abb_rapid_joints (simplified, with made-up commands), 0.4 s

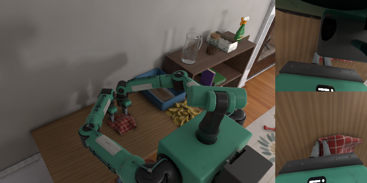R joints 84 14 -104 61 98 -79 -44, 690 -82 14, -15 0 -99, -99 0 15, 13. L joints 76 8 -90 55 86 -86 -43, 692 28 14, -15 -1 -99, -99 0 15, 12. Torso joints 657. Base. Camera -177 554 1158, 57 -49 -66, -62 -78 4
T_ROB_R: MoveAbsJ [83.8,14.0,-104.2,60.7,98.4,-79.2,-44.4], v10, fine, tool0;
T_ROB_R: g_MoveTo 13.3;
T_ROB_L: MoveAbsJ [76.5,8.2,-89.5,55.4,85.9,-86.5,-42.9], v10, fine, tool0;
T_ROB_L: g_MoveTo 12.0;
Set_torso [656.7];
Set_base [0.0,0.0,0.0];

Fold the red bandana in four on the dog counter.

T_ROB_R: MoveAbsJ [83.6,14.6,-104.2,62.1,98.2,-78.9,-43.7], v20, fine, tool0;
T_ROB_R: g_MoveTo 7.7;
T_ROB_L: MoveAbsJ [76.2,8.5,-89.6,56.3,86.0,-86.8,-42.2], v20, fine, tool0;
T_ROB_L: g_MoveTo 7.7;
Set_base [-0.1,0.0,0.0];
